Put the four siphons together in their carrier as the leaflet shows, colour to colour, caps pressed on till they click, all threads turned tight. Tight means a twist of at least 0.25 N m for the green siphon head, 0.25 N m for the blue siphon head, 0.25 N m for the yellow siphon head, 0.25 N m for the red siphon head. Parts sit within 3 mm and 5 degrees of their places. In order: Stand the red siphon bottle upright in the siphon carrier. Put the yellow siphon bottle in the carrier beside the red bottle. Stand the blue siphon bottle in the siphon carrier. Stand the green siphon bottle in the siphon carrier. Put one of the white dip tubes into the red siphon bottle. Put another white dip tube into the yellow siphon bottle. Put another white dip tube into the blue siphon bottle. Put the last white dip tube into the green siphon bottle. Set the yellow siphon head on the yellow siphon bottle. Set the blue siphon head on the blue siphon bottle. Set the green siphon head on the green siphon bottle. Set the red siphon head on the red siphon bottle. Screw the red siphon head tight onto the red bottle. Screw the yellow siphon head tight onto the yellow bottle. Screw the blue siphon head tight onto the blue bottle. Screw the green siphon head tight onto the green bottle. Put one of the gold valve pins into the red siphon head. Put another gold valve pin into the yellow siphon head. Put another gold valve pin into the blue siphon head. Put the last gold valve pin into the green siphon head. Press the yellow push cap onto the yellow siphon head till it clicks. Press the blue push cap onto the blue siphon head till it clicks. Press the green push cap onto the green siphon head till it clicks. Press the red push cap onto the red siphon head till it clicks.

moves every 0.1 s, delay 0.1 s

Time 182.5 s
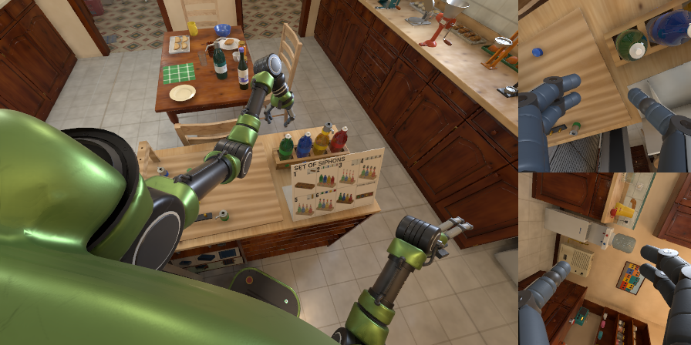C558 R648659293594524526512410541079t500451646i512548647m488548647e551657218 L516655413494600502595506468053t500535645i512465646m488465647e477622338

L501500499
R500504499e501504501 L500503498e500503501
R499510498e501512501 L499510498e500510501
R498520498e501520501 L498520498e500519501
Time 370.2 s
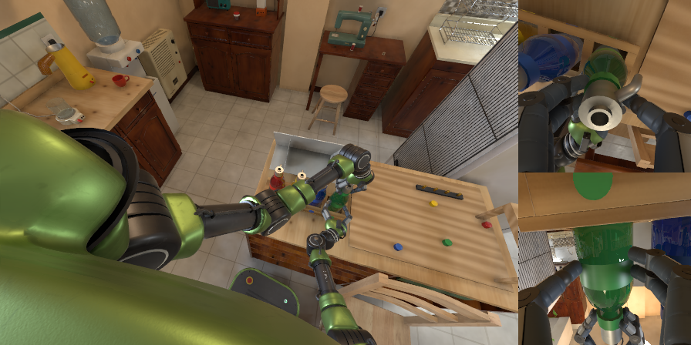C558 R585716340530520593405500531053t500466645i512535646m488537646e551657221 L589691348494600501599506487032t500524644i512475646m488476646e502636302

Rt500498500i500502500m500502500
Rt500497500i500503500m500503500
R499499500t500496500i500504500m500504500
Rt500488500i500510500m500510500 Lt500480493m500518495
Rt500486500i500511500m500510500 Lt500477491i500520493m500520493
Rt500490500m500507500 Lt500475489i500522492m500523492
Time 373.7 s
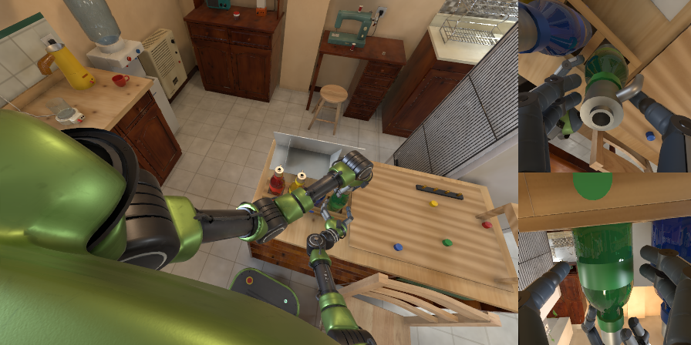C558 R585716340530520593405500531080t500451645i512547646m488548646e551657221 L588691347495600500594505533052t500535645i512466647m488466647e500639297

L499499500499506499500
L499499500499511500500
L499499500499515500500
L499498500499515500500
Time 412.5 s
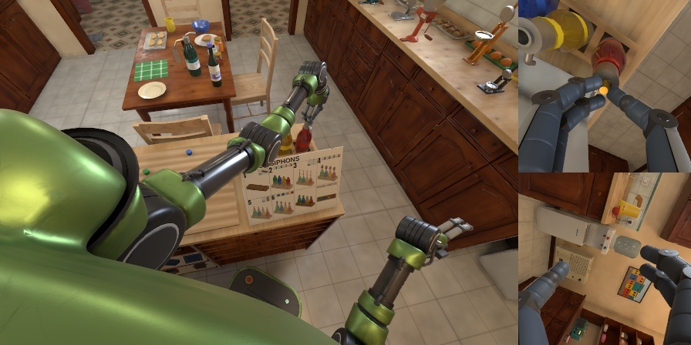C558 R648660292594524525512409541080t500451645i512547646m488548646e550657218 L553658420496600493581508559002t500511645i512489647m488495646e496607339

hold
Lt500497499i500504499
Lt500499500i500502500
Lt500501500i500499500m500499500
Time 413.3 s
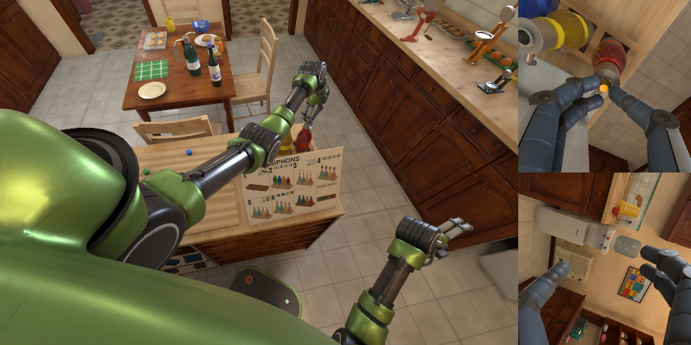C558 R648660292594524525512409541080t500451645i512547646m488548646e550657218 L553657419496600493580508559008t500514645i512486647m488492646e496608339

Lm500493501
hold
Lm500497500
L499497499
L499487498502500501500m500499500
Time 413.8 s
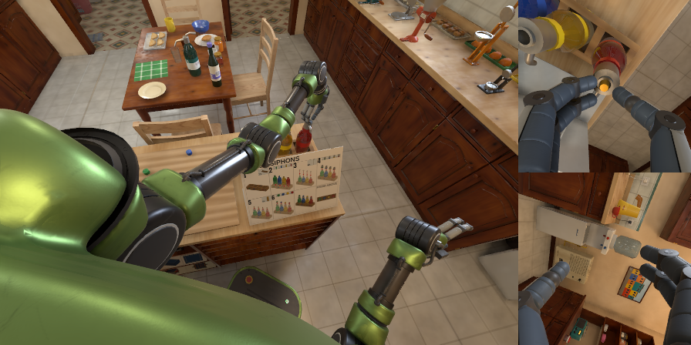C558 R648660292594524525512409541080t500451645i512547646m488548646e550657218 L553657419496600493580508559017t500518645i512483646m488484646e496608339

L496475497503500502500
L480472488
L462477479501498501500
L446488471500496500500
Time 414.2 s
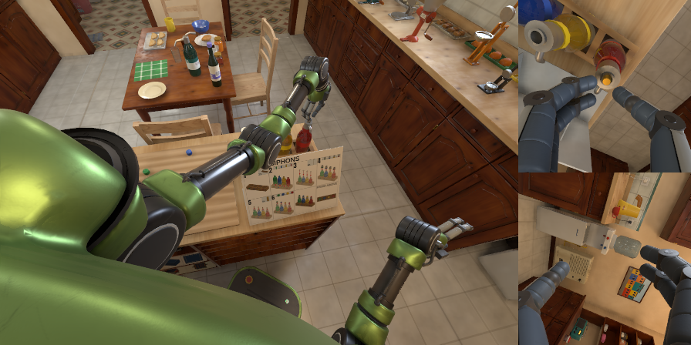C558 R648660292594524525512409541080t500451645i512547646m488548646e550657218 L551652419494600496581507559017t500518645i512483646m488483646e495610338

L438498466500496500500
L433505464499496501500
L433509463499496501500
L433510463499495501500
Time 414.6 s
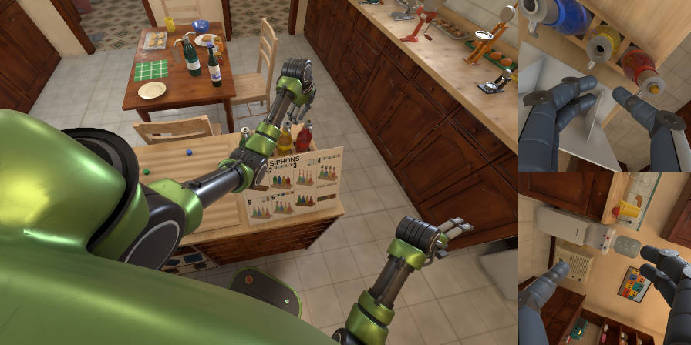C558 R648660292594524525512409541080t500451645i512547646m488548646e550657218 L534650409495600496578507562017t500518645i512483646m488483646e485626330

L433511463499495501500
L433511464499495501500
L433513464499496501500
L434515464499496501500
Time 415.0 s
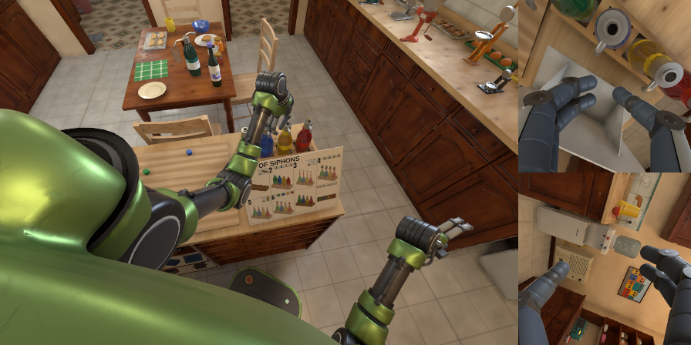C558 R648660293594524525512409541080t500451645i512547646m488548646e550657218 L513653398494600496575507566017t500518645i512483646m488483646e474639320

L435517464499496501500
L435518464499496501500
L436519464499496501500
L436520465499495501500
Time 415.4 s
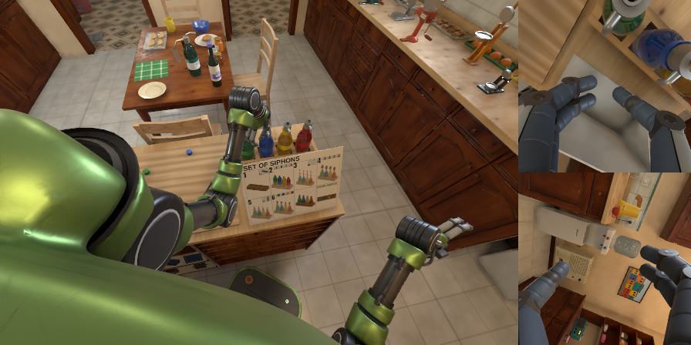C558 R648660293594524525512409541080t500451645i512547646m488548646e550657218 L492658387494600495572508569017t500518645i512483646m488483646e463648307

L436520465499495500500
L437520465499496500500
L437520465499496501500
L437520465499496501500
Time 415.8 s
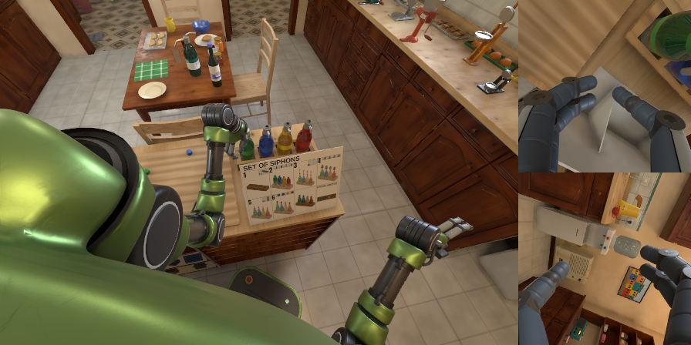C558 R648660293594524525512409541080t500451645i512547646m488548646e551657219 L471665376495600494568508573017t500518645i512483646m488483646e455654294

L437519465500496501500
L436520465500496501500
L437520465500496501500
L437520465499496501500
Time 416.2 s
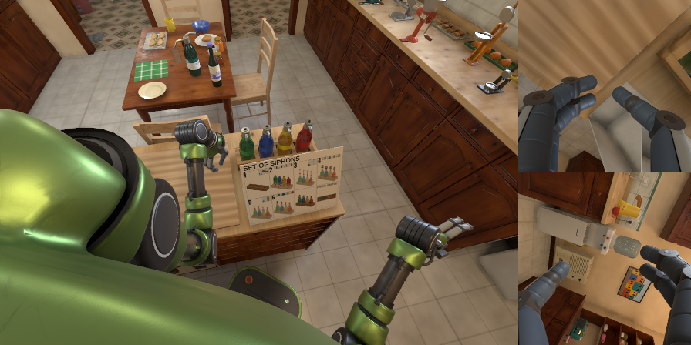C558 R648660293594524525512409541080t500451645i512547646m488548646e551657219 L451671365494600493565509576017t500518645i512483646m488483646e451657280

L437520464499495501500
L437520464499495501500
L437519465500496501500
L437519465500496501500
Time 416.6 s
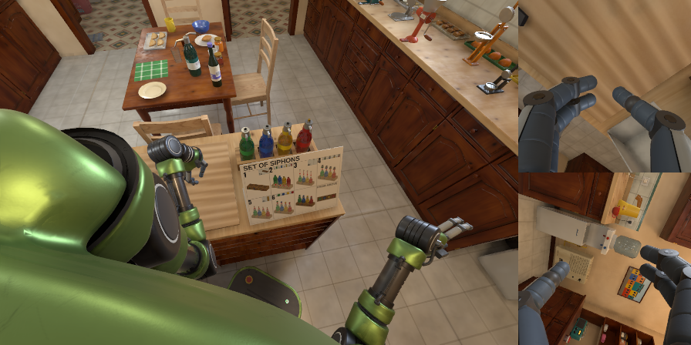C558 R648660293594524525512409541080t500451645i512547646m488548646e551657219 L430678354494600492561509579017t500518645i512483646m488483646e452657271

L437520465499496501500
L436520465499496501500
L436520465499496501500
L436519465500496501500
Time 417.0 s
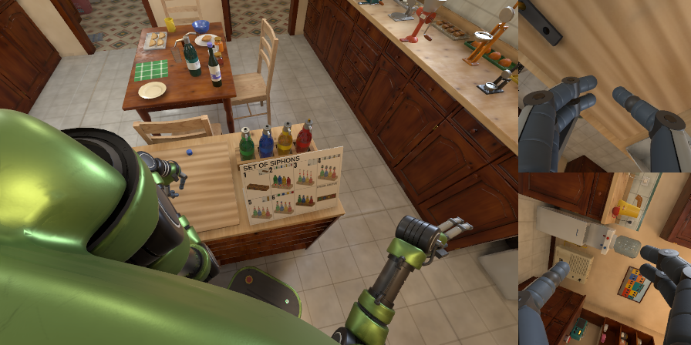C558 R648660293594524525512409541080t500451645i512547646m488548646e551657219 L410685343495600492557510582017t500518645i512483646m488483646e452657269

L437520465499496501500
L436520465499495501500
L437520465499496501500
L441521467499496501500
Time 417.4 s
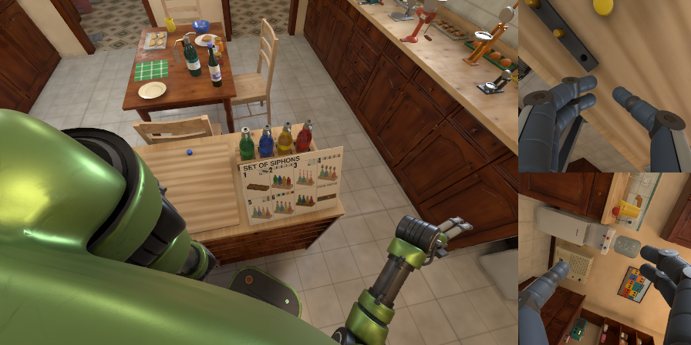C558 R648660293594524525512409541080t500451645i512547646m488548646e551657219 L390691332495599491553510584017t500518645i512483646m488483646e449657272

L447522471500497501500
L463525479
L479526487500498501500
L491520494
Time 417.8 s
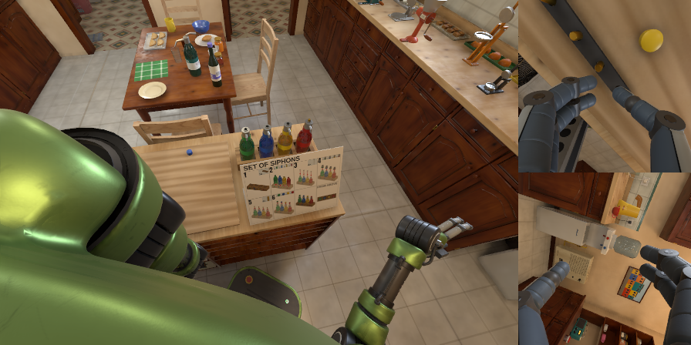C558 R648660293594524525512409541080t500451645i512547646m488548646e551657219 L373699322495599491550510586017t500518645i512483646m488483646e442657274

hold
hold
hold
hold
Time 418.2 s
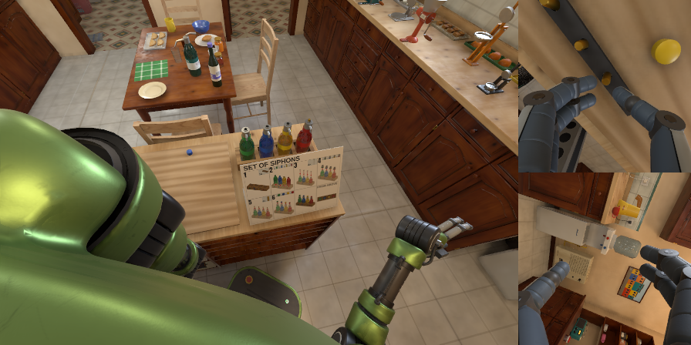C558 R648660293594524525512409541080t500451645i512547646m488548646e551657219 L370704321495599491549511587017t500518645i512483646m488483646e442657274

hold
hold
hold
L501499500
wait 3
L501504498500501500500
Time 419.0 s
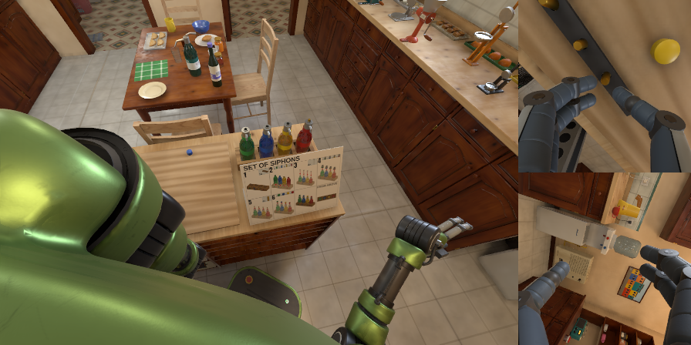C558 R648660293594524525512409541080t500451645i512547646m488548646e551657219 L370704321494599491549511587017t500518645i512483646m488483646e442657274

L502509497
L502514497
L501516498
L500514498
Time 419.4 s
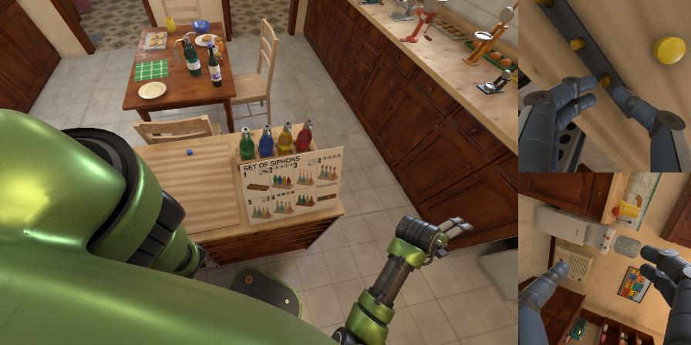C558 R648660293594524525512409541080t500451645i512547646m488548646e551657219 L371707321494599490549511586017t500518645i512483646m488483646e442657274

L500511499
hold
hold
hold
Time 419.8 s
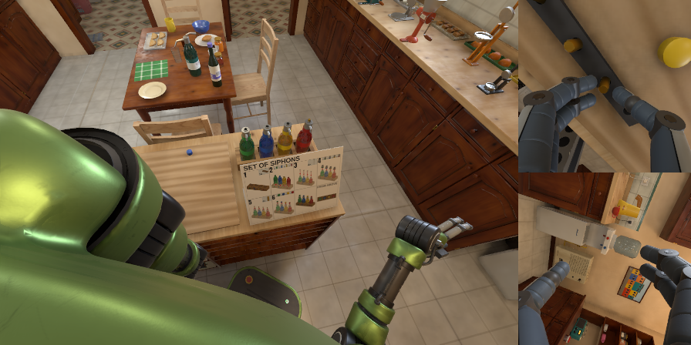C558 R648660293594524525512409541080t500451645i512547646m488548646e551657219 L371710321494599490549511586017t500518645i512483646m488483646e443657274

hold
Lt500496500i500503500m500504500
Lt500495500i500504500
Lt500495500i500504500m500505500
Lt500495500i500504500m500505500
Lt500495500i500504500m500505500
